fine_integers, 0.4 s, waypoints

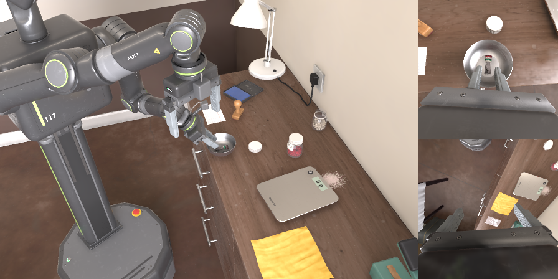R 596 118 476, 0 0 -100, 0 100 0, 110. L 320 392 49, 36 50 -79, 81 -59 0, 27. Camera 1159 -299 1038, -58 46 -67, 67 74 -7
59566,11801,47636,-9,-31396,42,11000,31972,39200,4900,-24219,-12330,-8338,2668

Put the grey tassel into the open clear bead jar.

59602,11739,47624,-7,-31385,45,11000,32510,40100,2520,-24330,-12219,-8361,2668
